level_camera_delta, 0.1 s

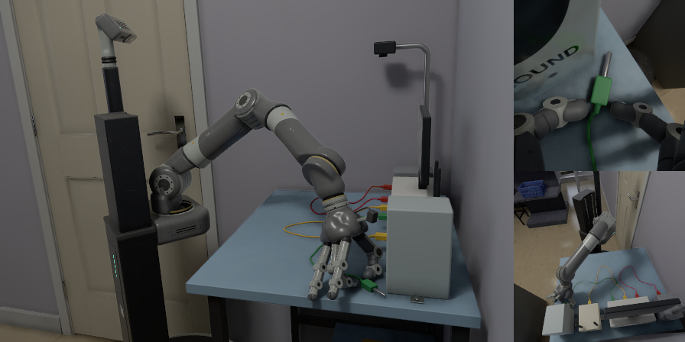R 212 498 894, 24 89 -39, -80 -4 -60, 26, tips 0 -26 158, 30 123 159, 0 24 160, -30 125 157. Camera 505, -1 24 97, 100 6 0

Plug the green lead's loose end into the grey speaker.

R501499497500500500505t500496501i500502498m500502500r500500500
